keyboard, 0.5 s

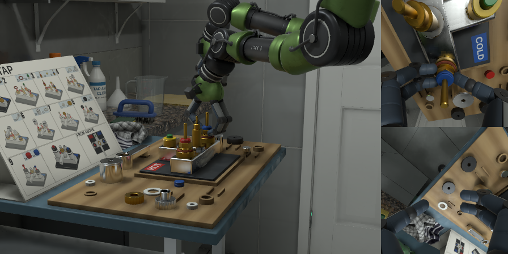R 59 215 1568, 0 100 0, 47 0 -88, 47, tips 0 -33 130, 12 32 130, -12 32 131. L 44 299 1322, 1 100 -2, -74 2 68, 20, tips 0 19 128, 12 -20 130, -12 -15 129. Base. Camera 379, 0 21 98, 100 0 0

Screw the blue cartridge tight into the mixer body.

L> f1 s1 q43 z9 thumb 0 8 2 index 0 -8 2 middle 0 -6 1
